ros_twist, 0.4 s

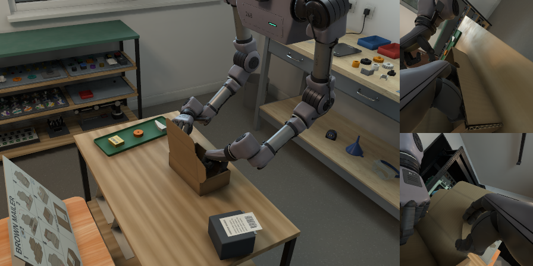R 355 -62 894, 56 52 -64, 47 43 77, 44, tips 15 17 124, 23 78 126, 5 74 125, -11 40 66, -27 38 59. L 289 51 799, 35 -3 -94, -5 100 -5, 44, tips 14 -17 124, 23 -76 125, 5 -76 125, -11 -40 66, -27 -38 59. Base. Camera 1006 969 1742, -49 -68 -54, -83 56 4

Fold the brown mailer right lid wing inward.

right_twist: {linear: {x: -0.045, y: -0.032, z: -0.001}, angular: {x: 0.00, y: 0.00, z: 0.15}}
right_gripper: {position: 0.045}
right_thumb: {thumb_x: 0.000, thumb_y: 0.000, thumb_z: 0.000}
right_index: {index_x: 0.000, index_y: 0.000, index_z: 0.000}
right_middle: {middle_x: 0.000, middle_y: 0.004, middle_z: 0.001}
right_ring: {ring_x: 0.000, ring_y: 0.000, ring_z: 0.000}
right_little: {little_x: 0.000, little_y: 0.000, little_z: 0.000}
left_twist: {linear: {x: 0.000, y: 0.000, z: 0.000}, angular: {x: 0.00, y: 0.00, z: 0.00}}
left_gripper: {position: 0.044}
left_thumb: {thumb_x: 0.000, thumb_y: 0.000, thumb_z: 0.000}
left_index: {index_x: 0.000, index_y: 0.000, index_z: 0.000}
left_middle: {middle_x: 0.000, middle_y: 0.000, middle_z: 0.000}
left_ring: {ring_x: 0.000, ring_y: 0.000, ring_z: 0.000}
left_little: {little_x: 0.000, little_y: 0.000, little_z: 0.000}
cmd_vel: {linear: {x: 0.000, y: 0.000}, angular: {z: 0.000}}
